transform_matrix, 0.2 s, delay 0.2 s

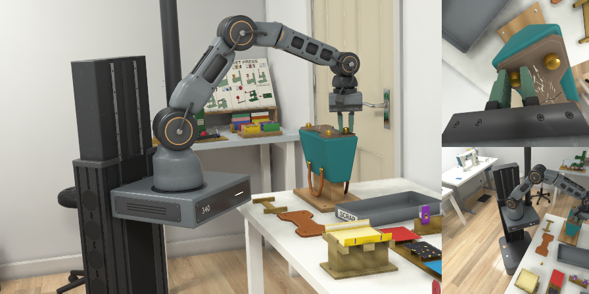R 408 378 242, 0 0 -100, -91 -42 0, 18. Base. Camera 1114 -1376 543, -54 82 -18, 84 54 -6
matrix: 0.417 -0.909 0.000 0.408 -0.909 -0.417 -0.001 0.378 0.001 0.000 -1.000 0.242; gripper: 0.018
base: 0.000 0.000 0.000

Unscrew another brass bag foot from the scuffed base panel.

matrix: 0.985 -0.174 0.010 0.407 -0.174 -0.985 0.005 0.378 0.009 -0.006 -1.000 0.243; gripper: 0.000
